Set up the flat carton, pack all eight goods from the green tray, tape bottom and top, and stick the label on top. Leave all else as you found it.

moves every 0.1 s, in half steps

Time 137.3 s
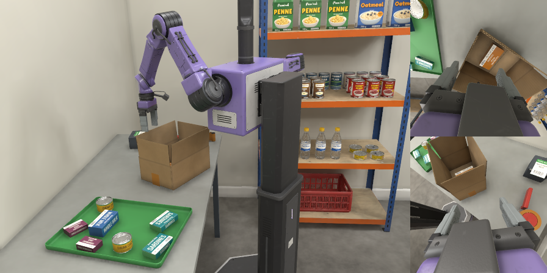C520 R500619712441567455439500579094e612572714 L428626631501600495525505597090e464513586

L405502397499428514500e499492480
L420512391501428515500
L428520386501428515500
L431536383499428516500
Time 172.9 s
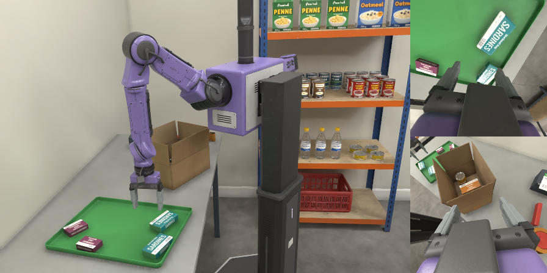C520 R488619696438562452439500579094e605573719 L440664525499600493599500483082e448526526

hold
hold
hold
hold
L500500500 B495500493
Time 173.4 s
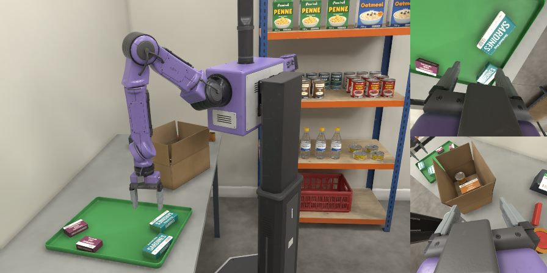C520 R488619696438562452439500579094e605573719 L440664525499600493599500483082e448526526

B485500480
L500500500 B472501462
R510496497 B461502446
L506496499 B452503434
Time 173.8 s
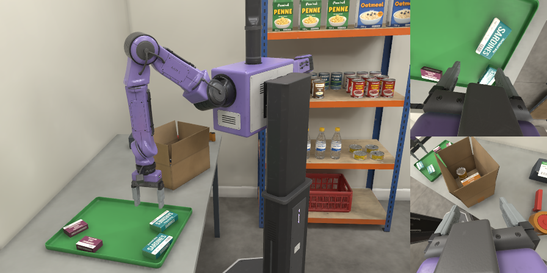C520 R508619695433562459448500585094e623573707 L441665530499600493596499473082e449526530

R510496497498502501500 B446504428
R504498498 B443504425
R499500498500502500500 B444504427
B449503433
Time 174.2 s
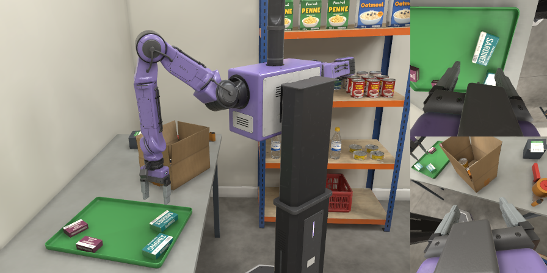C520 R547619685425561474468500595094e661573674 L447664537497600494588500453082e454526536

B457502443
B467501457
B479501473
R493502504 L496502502
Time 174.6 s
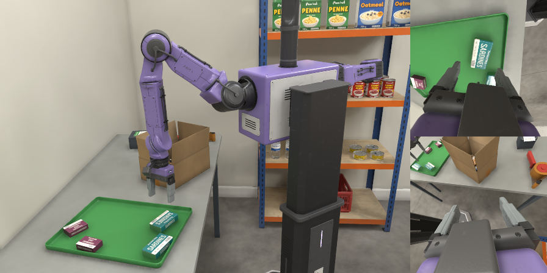C520 R565619676423561483478500598094e681573649 L450664540496600494583500444082e458526539

R491502505
L496502502
R497502504500498500500
hold
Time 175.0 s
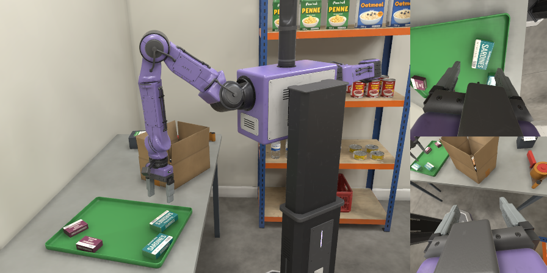C520 R564619677423562482478500597094e681573649 L450665541497600494583500444082e458526539

hold
hold
R498500501
hold
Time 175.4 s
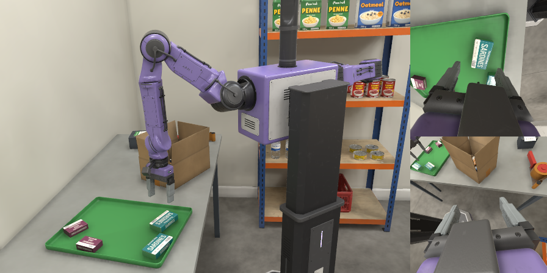C520 R564619677423561482477500597094e681573649 L450664541496600494583500444082e458526539

hold
hold
L503524494
L504550491e472552447
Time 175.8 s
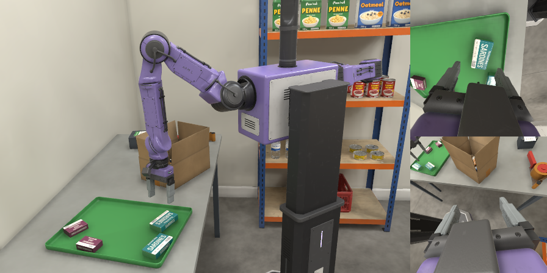C520 R565619677423561482477500597094e681573649 L450665540496600494583500444082e457526538

L507572487500498500500e462574441
L505576484e462578459
L503576489e464580471
L502576495e467578484
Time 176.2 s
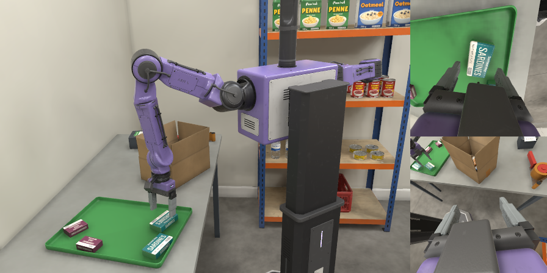C520 R564619676423561482477500597094e681573649 L451679538497600494583500445082e451540530

L502568499e474572485
L500556500e483560484
L500538500e491544487
L500526500
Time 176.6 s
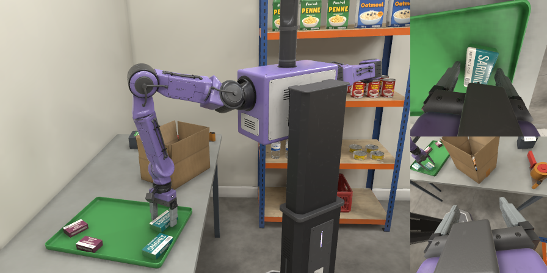C520 R564619677423561482477500597094e681573649 L451689538497600494583500445082e447551527

hold
hold
L500500500
L500500500500500500473
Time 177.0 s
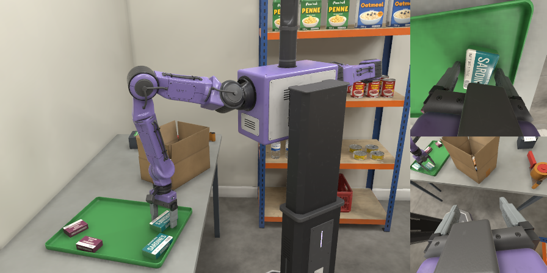C520 R564619677423561482477500597094e681573649 L451690538496600494583500445081e447552527

hold
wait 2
L500498500
L500488500500500500496
L500474500
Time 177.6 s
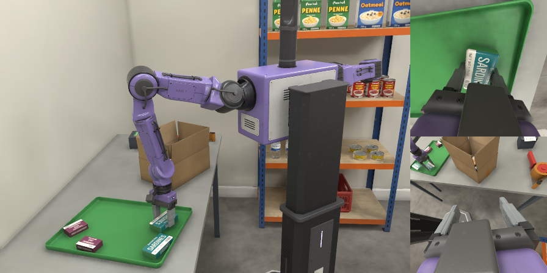C520 R564619677423561482477500597094e681573649 L451690538496600494583500445058e447552527

L500452500
L500438500
L502448499
L502470499
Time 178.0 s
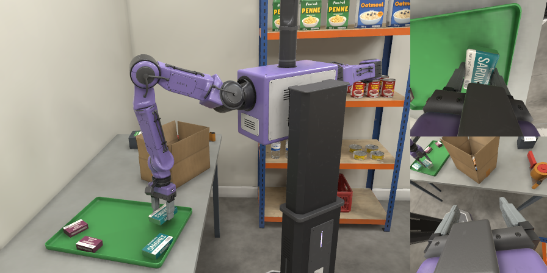C520 R564619677423561482477500597094e681573649 L451681538496600494583500445058e449543530

hold
hold
hold
L500500500
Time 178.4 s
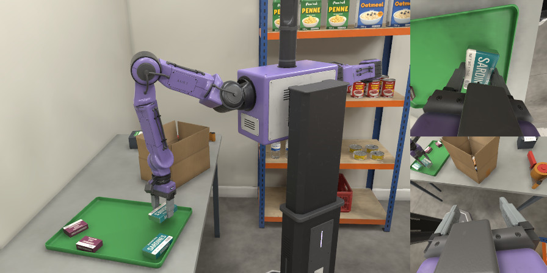C520 R564619677423561482477500597094e681573649 L451680538496600494583500445058e450541531

hold
L498476517497488504500
L490436546494468510500
L484398572488450515500
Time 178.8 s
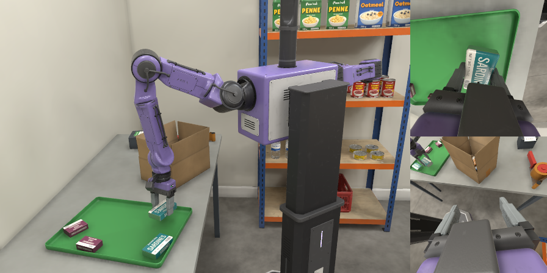C520 R564619676423562482477500597094e681573649 L450676540495600493587501450058e451538534

L485380583486442516500
L490386580486444516500e588394671
L492400574488450515500e591414624
L491414564490454515500
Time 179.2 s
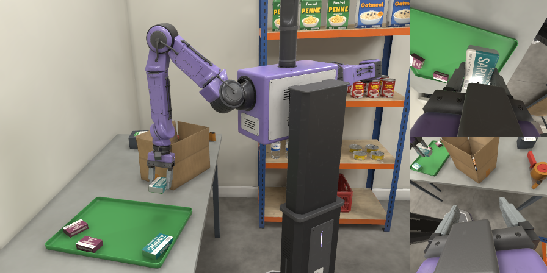C520 R565619677423561482477500597094e681573649 L448657554488598482598508481058e464520559

L491416559490456512500
L489406565491450514500
L488390581490442515500
L491384598490436515500e560464498
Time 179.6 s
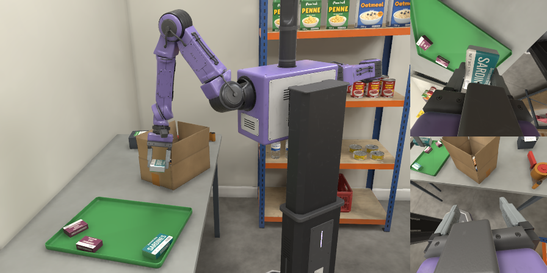C520 R564619676423562482477500597094e681573649 L446641565487595472598516508058e475511558

L494388612491436514500e550474517
L496404624497438511500e535488536
L497422635502442508500e523498551
L498446646509448504500e508512562
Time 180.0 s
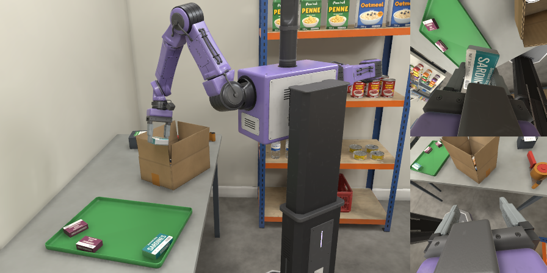C520 R565619677423561482477500597094e681573649 L445623585491593465588524542058e483507562

L501468656514454501500e494524566
L502494662521462500500e481534567
L506514664526468498500
L506530664529474496500
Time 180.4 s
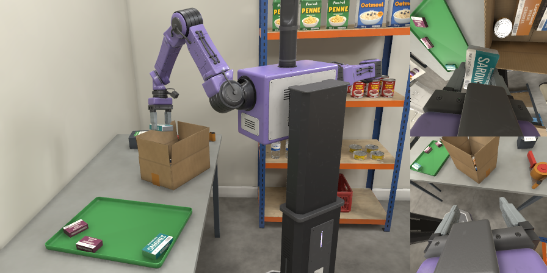C520 R565619677423561482477500597094e681573649 L447620612499596472575519564058e482512574

L506536662531478495500
L506538657531480495500
L505536642529482496500
L502526603523486497500
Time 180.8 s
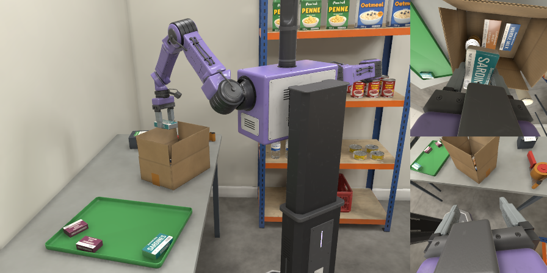C520 R564619677423562482477500597094e681573649 L448626639505599489567505574058e477521585

L499516557
L497506520507496501500
hold
L497500499
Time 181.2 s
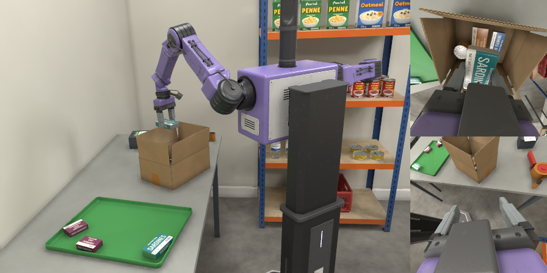C520 R564619677423561482477500597094e681573649 L449628646506600495564500577058e476524588

hold
hold
hold
hold
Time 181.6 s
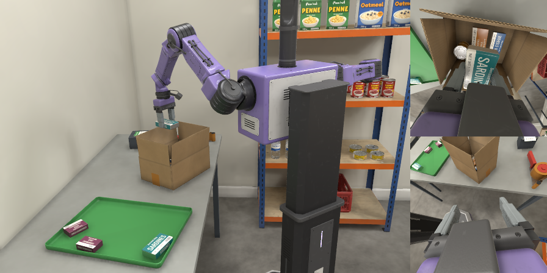C520 R564619677423561482477500597094e681573649 L448628646505600496564500577058e476524588

hold
L499498498
hold
hold
L498550496500496500500
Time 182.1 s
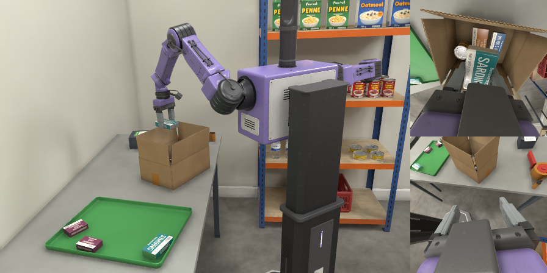C520 R564619677423561482477500597094e681573649 L448628646505600496564500577058e476524588

L499600494500492500500
L499648494500492500500
L497660499
L498666501
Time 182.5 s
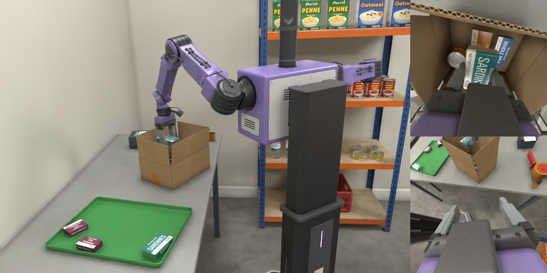C520 R564619677423561482477500597094e681573649 L448648646506600495561500579058e473535595

L500660500
L502632499
L502598499
L500564500
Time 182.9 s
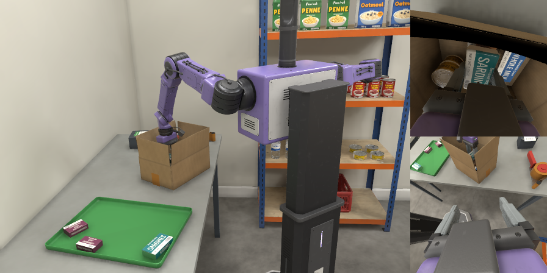C520 R564619677423561482477500597094e681573649 L448674646506600495561500579058e470552602

L500542500
L500524500
L500514500500500500510
L500508500500500500508
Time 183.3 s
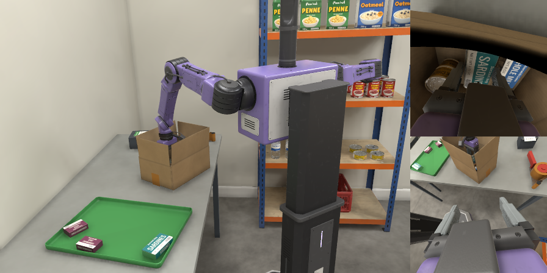C520 R564619677423561482477500597094e681573649 L448678646506600496561500579068e469557603

hold
hold
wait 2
L500442500e499454485
L500386500
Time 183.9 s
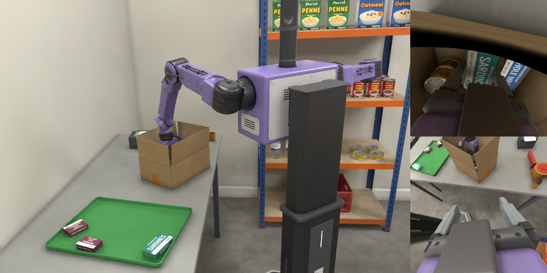C520 R564619677423561482477500597094e681573649 L448678646506600496561500579066e469556603

L500338500
L503330496
L502330495
L496334488
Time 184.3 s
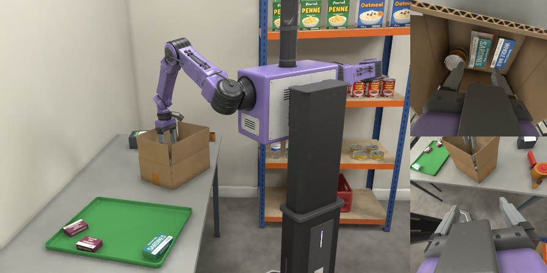C520 R565619677423561482477500597094e681573649 L448650646505600497561500579066e472535595

L482358457497496499500
L463388418497494499500
L449430378497490499500
L438460354497490499500
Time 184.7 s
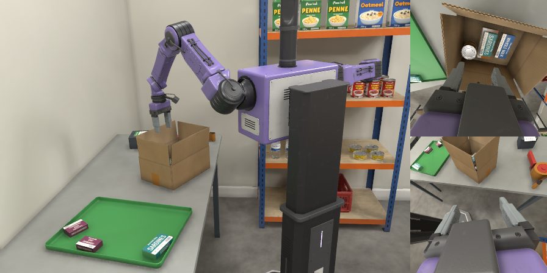C520 R565619677423561482477500597094e681573649 L443629635505600496559500581066e474521581

L434484345497490499500e476466399
L432496341496490500500e475478402
L431508344498490501500
L431518344499490503500
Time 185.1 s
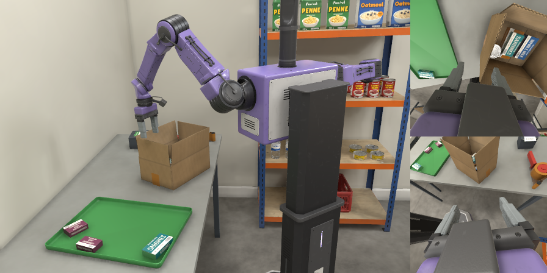C520 R564619677423561482477500597094e681573649 L431627609505600496554501584066e470516564

L430530347499490503500
L429540350499490503500
L429552352499490503500
L430558356502490504500e463532447
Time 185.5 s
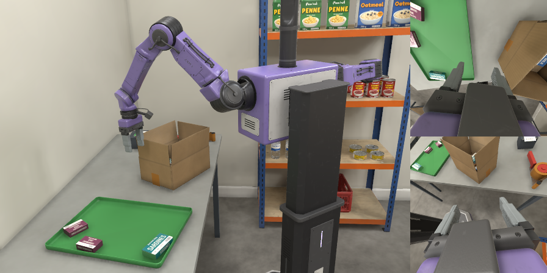C520 R565619677423561482477500597094e681573649 L419633584504600497549501587066e465518551

L430564356502490504500e462536463
L432564355502490504500e462542466
L436564353501490502500e458548468
L438564354500490500500e458556463
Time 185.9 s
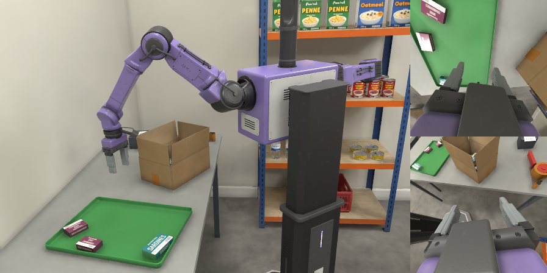C520 R564619677423561482477500597094e681573649 L408644560504600499543499590066e458525544

L441564350498492501500e457564462
L443566349497492499500e459572461
L446564347497492499500e461578453
L449564348499492498500e465588446
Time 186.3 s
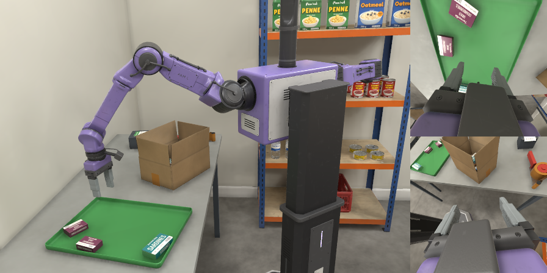C520 R564619677423561482477500597094e681573649 L398655535505600499539499592066e451537537

L452562353497494499500e468594449
L457558364496494497500e476596450
L469542399e485574463
L482524440
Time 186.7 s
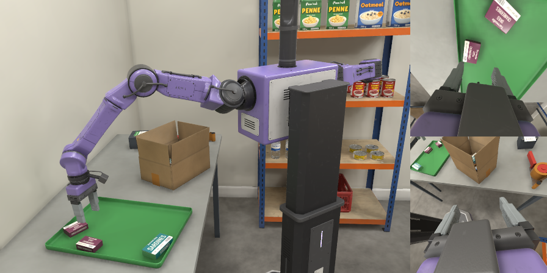C520 R564619676423561482477500597094e681573649 L390664512507600498535500594066e446552528

hold
hold
hold
hold
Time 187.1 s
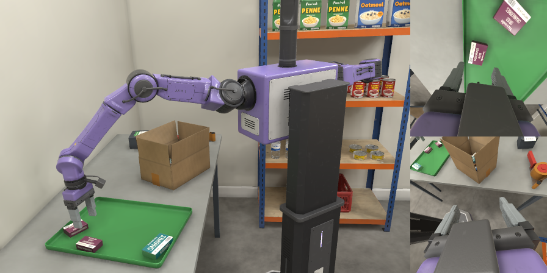C520 R565619677423561482477500597094e681573649 L389665509506600497535500594066e446555527

hold
L499506498500476500528
L501512497500450500500
L501518497500432500500
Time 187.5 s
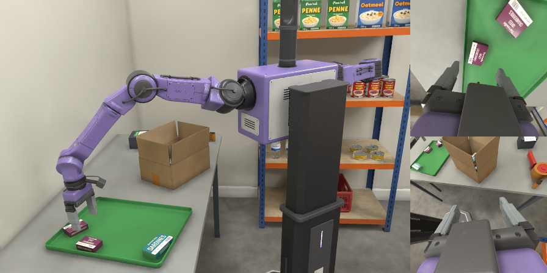C520 R564619677423561482477500597094e681573649 L389666509507600498524500597094e446555528

L501520497500428500500
L500520500500428500500
L501520497500426500500
L502520499501426502500
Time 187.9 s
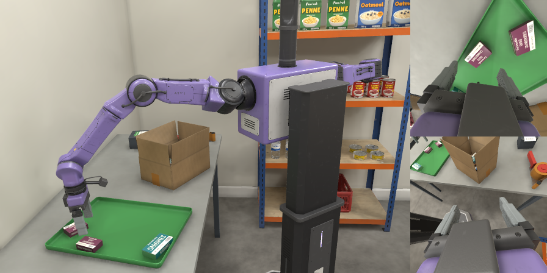C520 R564619677423561482477500597094e681573649 L389670509507600501481500598094e445559528

L501518497501426502500
L501518497501428502500
L499518498500428500500
L501520497500428500500
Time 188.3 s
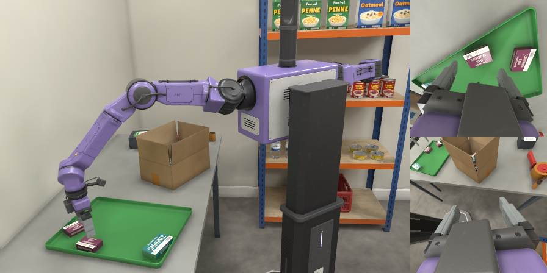C520 R564619677423561482477500597094e681573649 L389673508505600504442500581094e444561528

L501520497500428500500
L501520497500428500500
L499522498500432500500
L500540500500452500500
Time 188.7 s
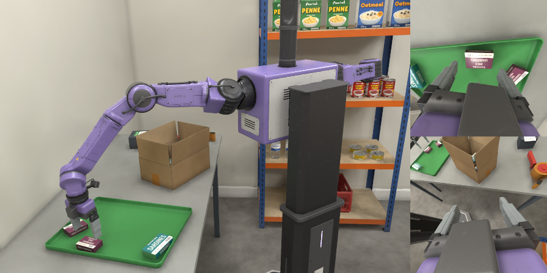C520 R564619677423561482477500597094e681573649 L389677508504600506413500549094e444564528

L500558500
L502566499
L499556498
L499540498501500502500e516544458
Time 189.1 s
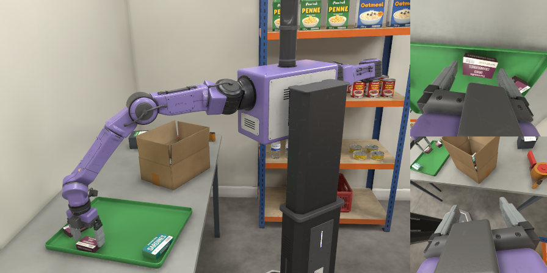C520 R564619677423561482477500597094e681573649 L390687508503600506408501540094e445573524

L499524498501500502477e516530467
L498512501
hold
hold
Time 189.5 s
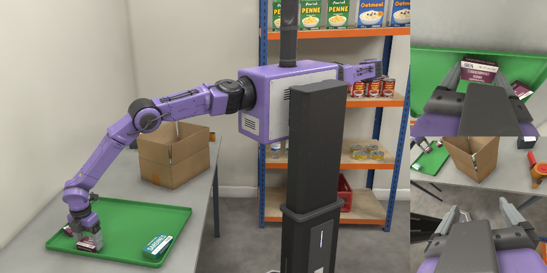C520 R565619677423561482477500597094e681573649 L389689508503600506408500540074e447577519

L499502503
L501496506
L500480504
L499454503
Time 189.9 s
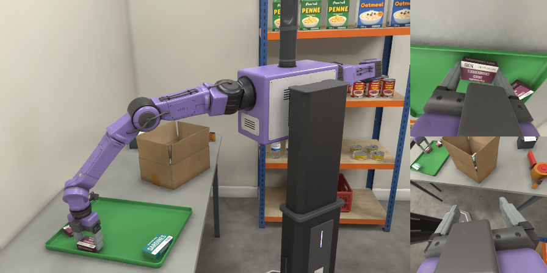C520 R564619676423561482477500597094e681573649 L390689508503600507408500540074e446575521

L498434496
L498442496
hold
hold
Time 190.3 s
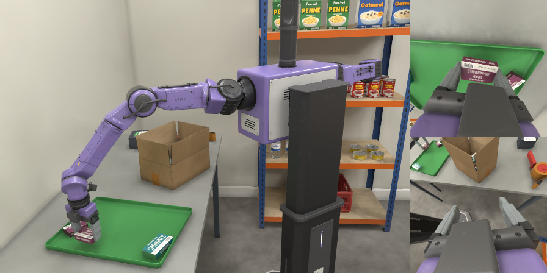C520 R565619677423561482477500597094e681573649 L389680508502600506408499540074e444567526

L501500497
hold
hold
L509470547498516501500
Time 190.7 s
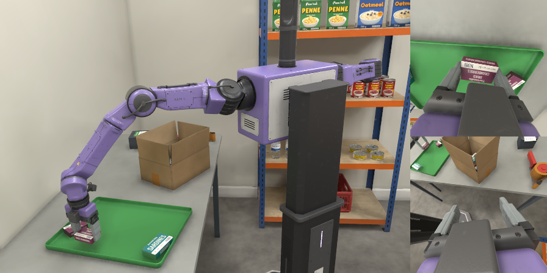C520 R564619677423561482477500597094e681573649 L389680508503600506408500540074e444567526

L518440590494532501500
L524414627492546502500
L530406634490550503500
L532406637490552503500
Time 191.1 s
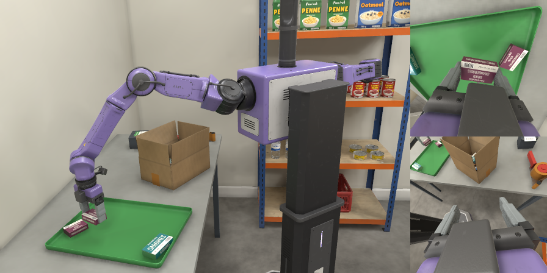C520 R564619676423562482477500597094e681573649 L392671522502600503417500556074e445550540

L533408634492550502500
L534410633491550500500
L539410633494548501500
L546410634496548500500e564418570
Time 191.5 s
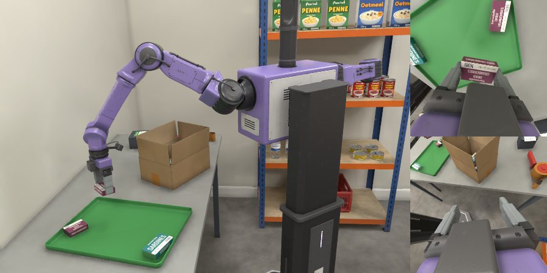C520 R564619676423562482477500597094e681573649 L398653548500600497439503580074e452534556

L552410633496546500500e571422557
L559410629498546501500e576426550
L567412627500544500500
L574416626503542501500
